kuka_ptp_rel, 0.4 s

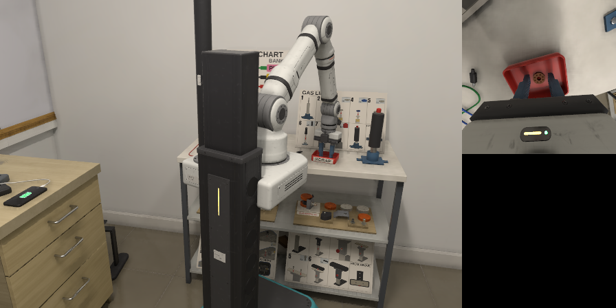R joints 4 46 111 1 23 -3, 553 -30 18, 0 1 -100, -2 -100 -1, 36. Torso joints 488. Base. Camera -992 -608 606, 76 55 -34, 58 -81 0

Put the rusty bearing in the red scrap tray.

PTP_REL {A1 0.01, A2 -2.86, A3 0.80, A4 -0.04, A5 2.01, A6 0.05}
GRIP(36.3)
